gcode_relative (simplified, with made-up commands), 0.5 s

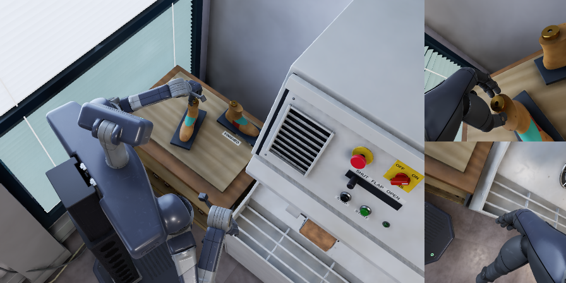R 223 -270 238, -42 0 -91, 91 0 -42, 96, tips 15 -12 123, 21 106 124, 4 106 125, -13 107 122, -28 104 102. L 530 306 173, 1 -1 -100, -89 -45 -1, 37, tips 15 -21 125, 23 -72 126, 6 -72 126, -10 -40 66, -21 -40 59. Base. Camera -112 -570 1666, 33 38 -86, 81 -59 6

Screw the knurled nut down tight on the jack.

T2 G91 G1 X-0.5 Y-0.2 Z0.3 A-0.1 B-0.1 C-2.5 S11.5
T2 M100 (thumb) 0.1 -2.6 -0.4
T2 M100 (index) 0.0 8.1 -0.4
T2 M100 (middle) 0.0 7.4 -0.4
